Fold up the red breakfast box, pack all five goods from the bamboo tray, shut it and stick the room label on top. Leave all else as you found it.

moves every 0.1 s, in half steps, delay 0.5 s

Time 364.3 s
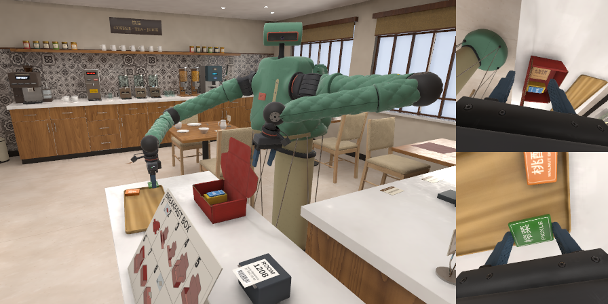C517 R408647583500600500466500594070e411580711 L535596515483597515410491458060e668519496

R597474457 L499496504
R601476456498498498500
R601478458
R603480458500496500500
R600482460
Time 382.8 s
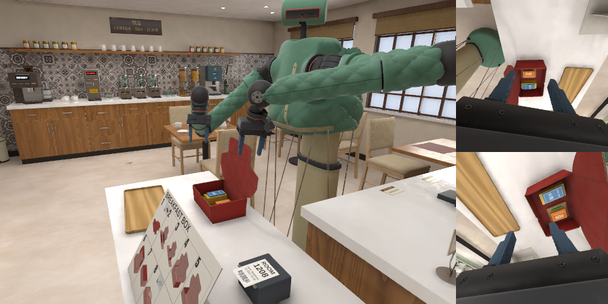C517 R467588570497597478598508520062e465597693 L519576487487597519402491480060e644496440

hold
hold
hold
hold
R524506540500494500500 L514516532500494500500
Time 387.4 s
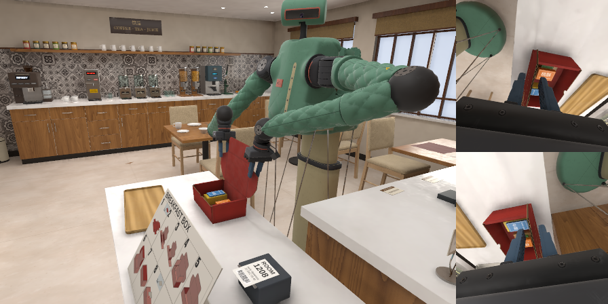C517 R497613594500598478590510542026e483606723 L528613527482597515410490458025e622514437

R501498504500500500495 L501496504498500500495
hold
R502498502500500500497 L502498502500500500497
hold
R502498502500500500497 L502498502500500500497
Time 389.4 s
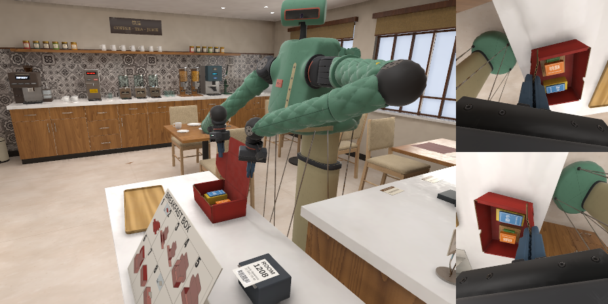C517 R493613591508598484560508580002e473598719 L524613526493598518401492507002e612510437

R498498489502462498500e449446473 L486498509498538498500
R496500489503462496500e461460469 L486498509499538496500
R496500489503460496500 L486498509499538496500
R496500489503460495500e477478464 L486500509501538494500
R497500487503460495500e462456465 L483500511501540494500
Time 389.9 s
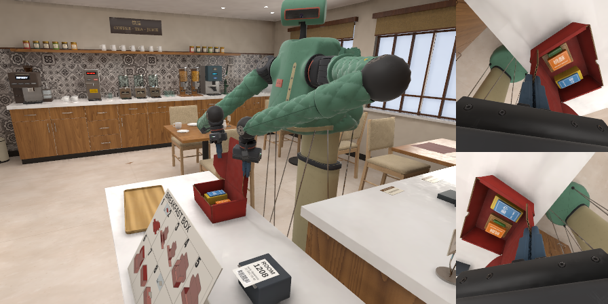C517 R492613588512599491528506596002e466593713 L520613526502599516409495542002e602507437

R495502487504462493500e462454465 L484500509503538495500
R492502488504462491500 L482502508504538493500
R493502486502462490500 L482502508506538493500
R491504486502464488500e481478463 L480504506508536489500
R487506485503466484500e471460461 L477506503509534488500
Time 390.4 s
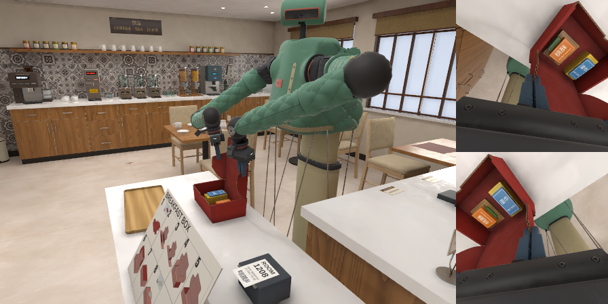C517 R490613584517598499493502600002e457584706 L517613528512598514429498570002e591505439

R479510483507472479500e476468460 L471510500512528482500
R473514484510482471500e485482462 L468514495514520474500
R468518485511490468500e485478462 L467518491516510471500
R466520487513494468500e484476460 L466520489517504469500
R468522489515498466500e483472455 L470524488515500466500
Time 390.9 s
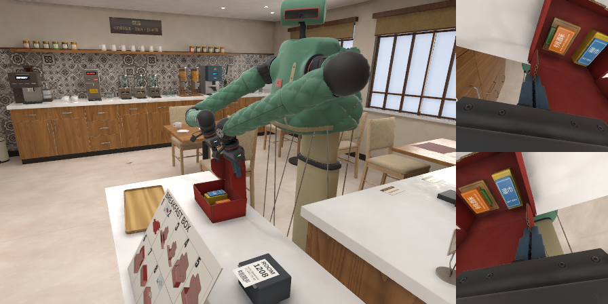C517 R488614580525596511460500592002e450576697 L512614529525596513456499590002e579504443

R473524492517502467500e491486455 L474524488515500466500
R478518495514502474500e500500463 L481520492512498474500
R492506500e505510477
L502500502502500498500
hold
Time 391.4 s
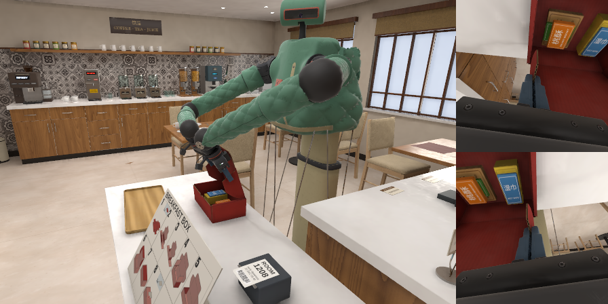C517 R481618575548585524448505585002e445568688 L503618527550584520469495595002e564510448

hold
hold
R500498502500498498518
hold
hold
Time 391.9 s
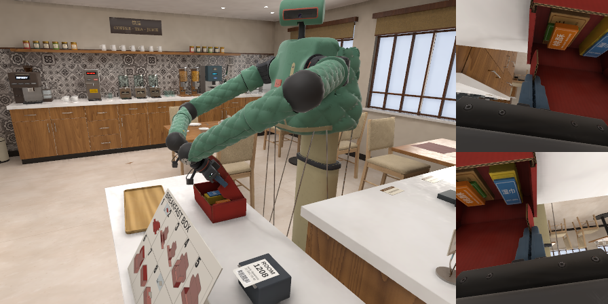C517 R477622574562572531450506586002e444567683 L499622525564572527468494594002e557516452

L502498502500500500500
R498492502500500500504e497494487
R480474496e480460479
R464460496e474444480
R457466520
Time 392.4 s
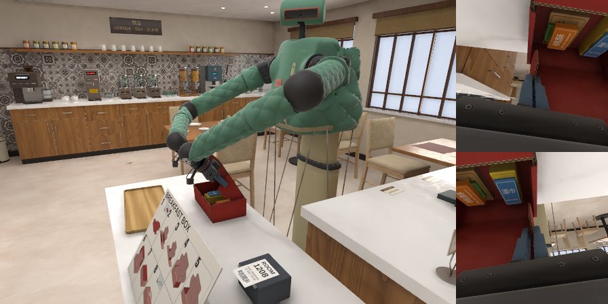C517 R477622574562572531450507586019e444567683 L499622525564572527468493594002e557516452

R467484548500502498500
R478488555501512494500
R491486543504524489500
R503484523507530485500
R509482508508532483504
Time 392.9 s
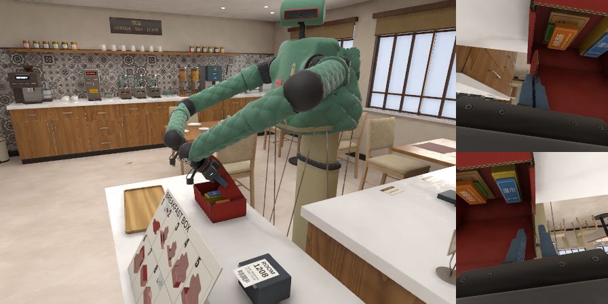C517 R473618573562572531449507586024e441560681 L499622525564572527468494594002e556516453

R513484499508534483500
R512484501508534483500
R512482501506534483500
R510482500506534481500
R510482500508534481500
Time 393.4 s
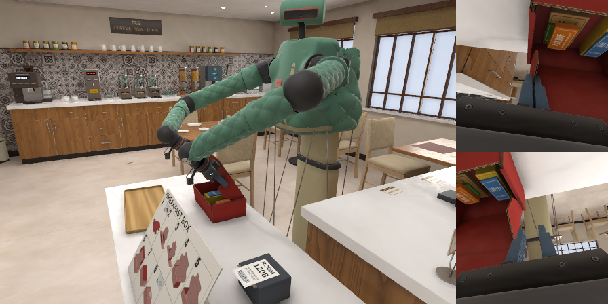C517 R468614583571567523463507593024e441559695 L499622525564572527468494594002e557516452

R511482498508534483505
R508482500508534483500
R509482498506534483500
R508482500506536481500
R508482500506534483500
